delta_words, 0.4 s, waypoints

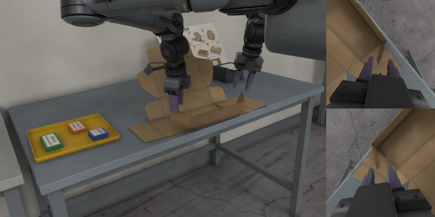R 280 374 1125, -21 97 11, -97 -21 7, 38. L 22 374 961, 0 97 24, -36 22 -91, 40. Base. Camera 1264, -2 37 93, 100 6 0

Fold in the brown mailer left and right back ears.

R right 6 up 19 away 48 tipnear 17 cw 24 tipleft 3 close 1 L left 47 up 19 away 16 tipnear 5 ccw 24 tipright 16 close 3 B500500500
